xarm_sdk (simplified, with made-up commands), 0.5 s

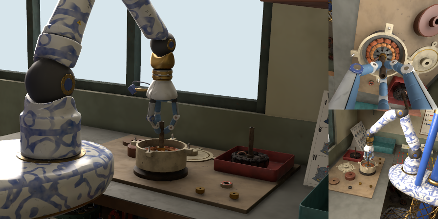R 448 87 145, 1 0 -100, 98 18 1, 8, tips 0 -12 145, 9 5 145, -12 7 145. Base. Camera -406 -1039 473, 60 78 -19, 80 -60 3
arm.set_servo_cartesian([447.8, 86.9, 144.7, 179.6, 0.2, 100.3])
arm.set_gripper_position(46)
arm.move_thumb(0.0, -11.6, 144.6)
arm.move_index(8.7, 5.4, 145.2)
arm.move_middle(-11.7, 7.0, 145.3)
base.move(0.0, 0.0, 0.0)

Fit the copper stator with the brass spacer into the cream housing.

arm.set_servo_cartesian([446.6, 86.8, 141.7, 179.9, 0.1, 100.0])
arm.set_gripper_position(0)
arm.move_thumb(0.0, -9.0, 143.5)
arm.move_index(4.8, 2.7, 143.7)
arm.move_middle(-7.1, 4.9, 143.8)
base.move(0.1, 0.0, 0.0)
